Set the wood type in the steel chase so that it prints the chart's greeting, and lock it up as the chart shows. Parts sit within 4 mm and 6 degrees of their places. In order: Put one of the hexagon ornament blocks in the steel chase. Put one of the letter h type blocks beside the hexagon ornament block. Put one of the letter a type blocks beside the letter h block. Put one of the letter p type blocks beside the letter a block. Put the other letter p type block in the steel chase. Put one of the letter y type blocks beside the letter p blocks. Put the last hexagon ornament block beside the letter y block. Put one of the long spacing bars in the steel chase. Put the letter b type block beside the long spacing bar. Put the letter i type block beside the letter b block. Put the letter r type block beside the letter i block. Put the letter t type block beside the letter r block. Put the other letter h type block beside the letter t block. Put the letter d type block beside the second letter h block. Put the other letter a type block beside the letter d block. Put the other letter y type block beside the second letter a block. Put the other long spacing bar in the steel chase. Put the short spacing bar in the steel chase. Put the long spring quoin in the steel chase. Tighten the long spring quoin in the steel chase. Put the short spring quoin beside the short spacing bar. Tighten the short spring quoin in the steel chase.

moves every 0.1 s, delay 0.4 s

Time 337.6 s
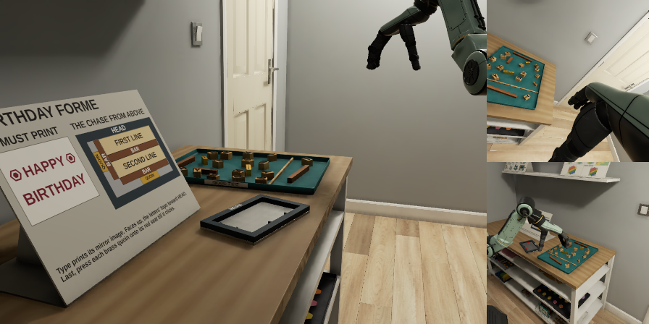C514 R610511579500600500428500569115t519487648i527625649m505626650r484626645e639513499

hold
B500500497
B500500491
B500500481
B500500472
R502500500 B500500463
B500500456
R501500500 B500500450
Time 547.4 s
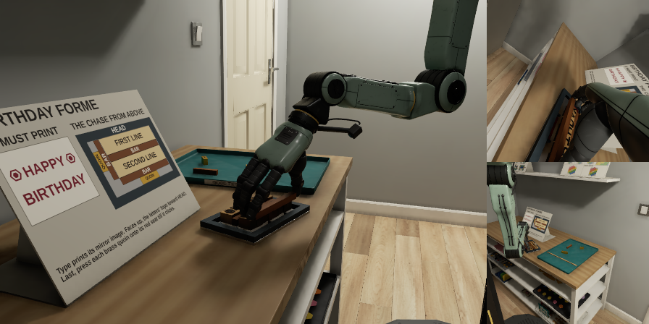C514 R516578465481597516436500423115t520473640i527641640m505633644r484631643e619525520

R499503497505499503500t500508504i499491504m500498501
R499506496507500505500
R500509496507500505500t499504501
R500510498505499503500t499500499i499489504
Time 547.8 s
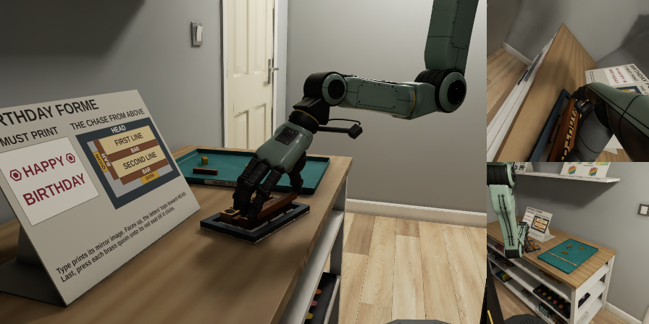C514 R516578465481597516436500423115t519470637i527638642m505635643r484631643e619525520

R498507501t499498498i500489504m500501499
R495503504t499497498i500490504m500502499
R494501506t500498499i500492504
R495502505t500502501i499492504
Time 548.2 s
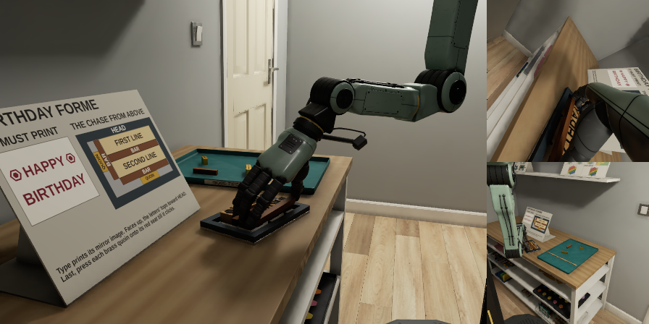C514 R515581463474593526437504423115t520474640i527641641m505633644r484631643e619525519

Rt499507504i499490504m500498501
R499502500501500499500t497508504
Rt498510503i500493502m500496502r499498501
R499502500t498507502i500495502m500497502r499497501
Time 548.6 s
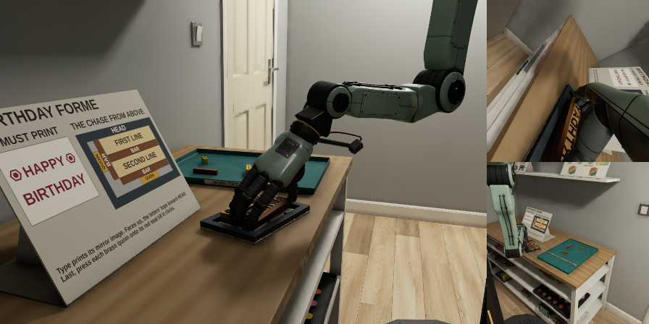C514 R513582465474593526437504422115t520470637i528639642m505635644r484631643e618525519

Rt498503500i500496502r500497502
R500503501t498500500i500497502r500498501
Rt498499499i500498501m500500501
Rt498498499i500499501
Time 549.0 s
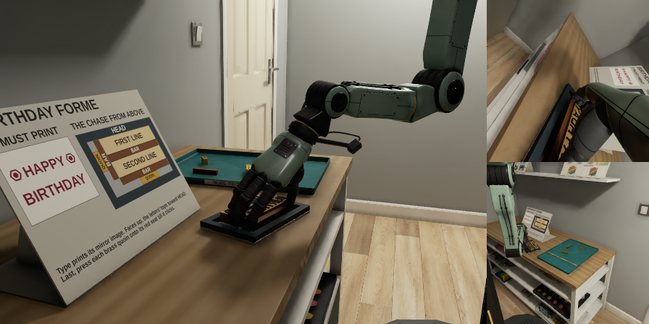C514 R513582465475593527437505423115t521477641i527631645m505632645r484630644e617525519

Rt498499500i500502499m500505497r500504497
Ri501505497r500510494
Ri501499501m500499501r500497501
Ri500504498m500502499r500506496
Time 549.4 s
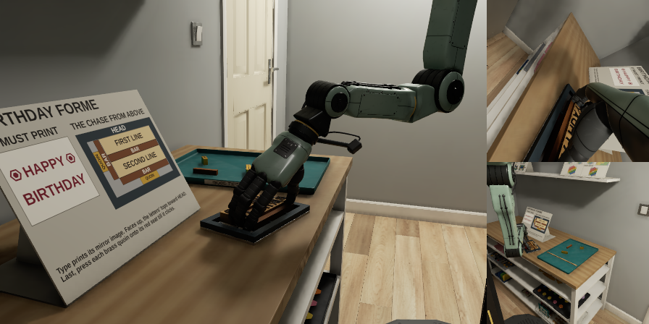C514 R513582465475593526437505423115t521476640i527630646m505631647r484628645e617525519

Rt499497498i500506495m500506496r500507495
Rt499494496i500510492m500509493r500512492
R500502501500499500500t497494496i500508494m500508495r500508495
Rt494495496i500504498m500507496
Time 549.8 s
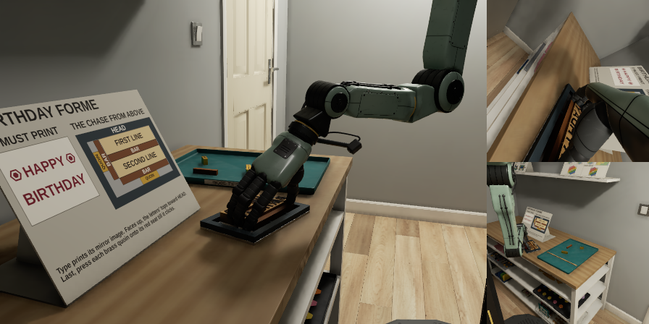C514 R513582465475593527437505423115t521475641i527633645m505634645r484630643e617525519

Rt496497497m500507497
hold
R499501501t501500499m500500501
R499501502t503500499
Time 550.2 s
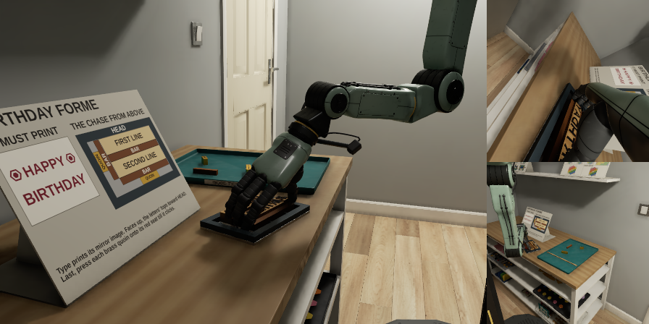C514 R513583465475593527437506423115t519469637i527643637m505640639r483643635e617525519

R500500502m500498501
Rt504501500
Rm500499500
Rt505500499
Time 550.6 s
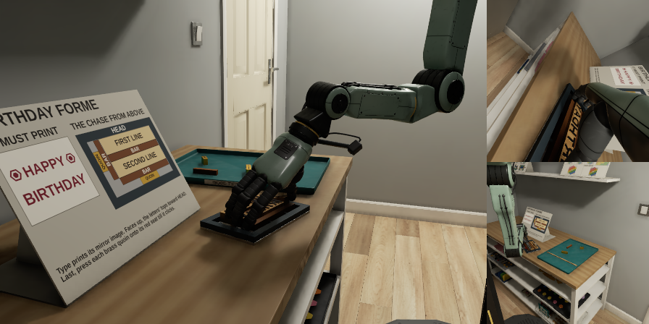C514 R513583465476593527436506423115t516468636i527642638m505644638r483643635e617525519

Rt504500499
hold
Rt503499499
hold
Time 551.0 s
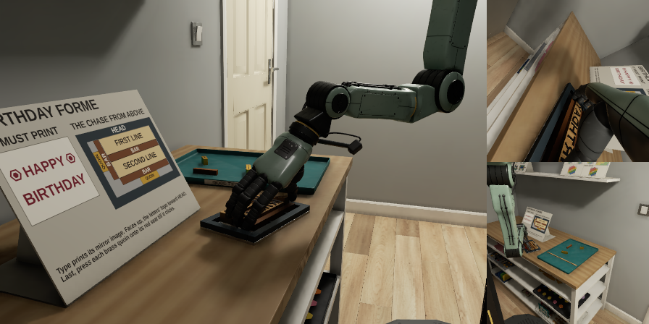C514 R513583465476593527437506423115t518469637i527642638m505643639r483643635e617525519

Rt500495498
hold
hold
hold
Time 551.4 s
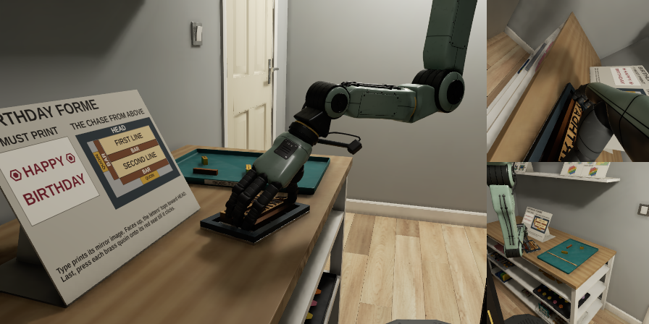C514 R513583466475593527437506423115t520471637i527642638m505643639r483643635e617525519

hold
hold
Rt501501500
hold
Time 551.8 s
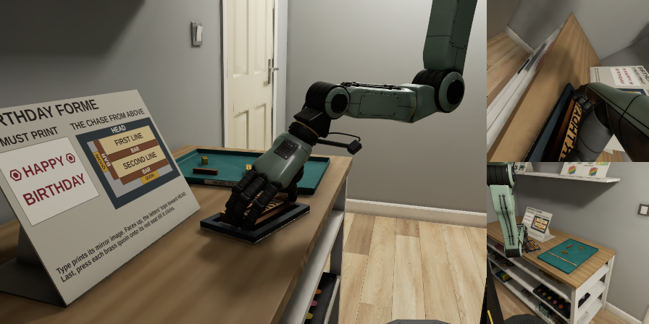C514 R513583466475593527437506423115t520469637i527642638m505643639r483643635e617525519

hold
R501500499
R502498499
R503494500t501500500
R503491500t501500500
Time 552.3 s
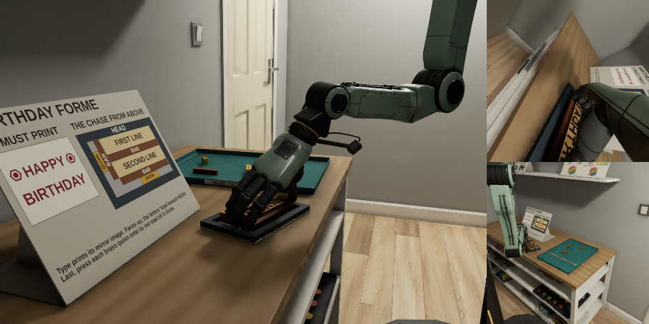C514 R513583465475593527437506423115t520469637i527642638m505643639r483643635e618525519

R502491500
R501492501
Rt499500500
hold
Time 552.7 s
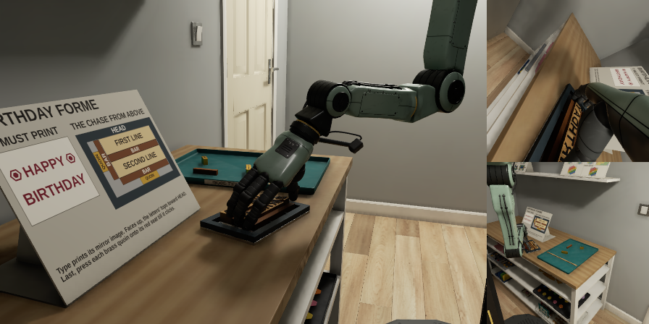C514 R514581465475593527437505422115t520470637i527642638m505643639r483643635e618525519

hold
hold
R500493500
R500486500
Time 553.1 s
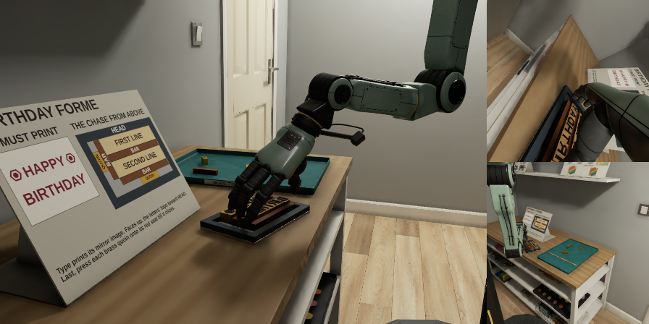C514 R515579465475593527437505422115t520470637i527642638m505643639r483643635e619525519

R498481504500502500500
R496480510499504499500
R490486521498508498500
R485494532497512498500
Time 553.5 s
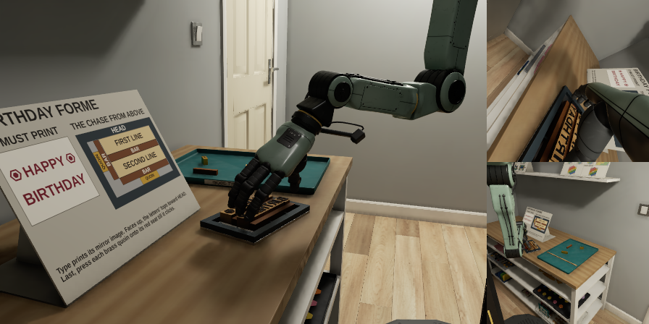C514 R515576465475593527437505422115t519470637i527643638m505643639r483643635e618525519

R482497539496515498500
R480497543496517498500
R479497545496517498500
R479498545496517499500
